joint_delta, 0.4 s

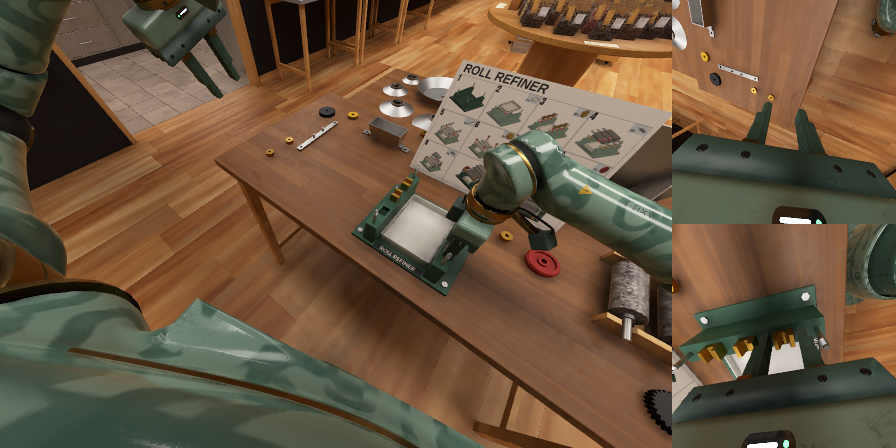R joints 82 29 -78 105 -145 120 139, 460 -103 911, 0 -1 -100, -96 27 -1, 36. L joints 90 70 -45 113 141 -140 -13, 462 378 1144, 36 0 -93, -90 26 -34, 34. Torso joints 293. Base. Camera 150 29 1318, 53 23 -82, 40 -92 0

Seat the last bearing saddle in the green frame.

R503501501502502502500505 B500500500
